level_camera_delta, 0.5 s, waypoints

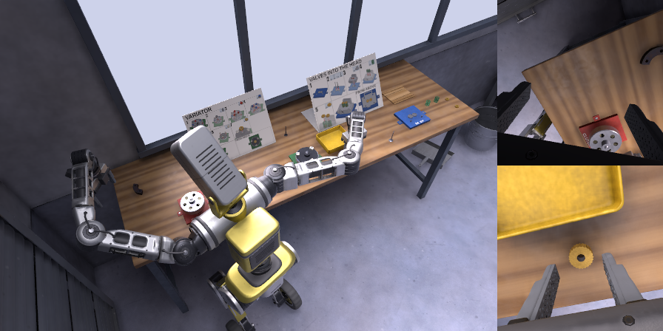R 389 1326 1168, 0 100 0, 91 0 41, 51. L -671 1085 805, 0 100 0, 21 0 98, 110. Base. Camera 1371, -7 77 64, 100 9 0

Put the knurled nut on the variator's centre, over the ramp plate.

R501530501500500500501 B500500500
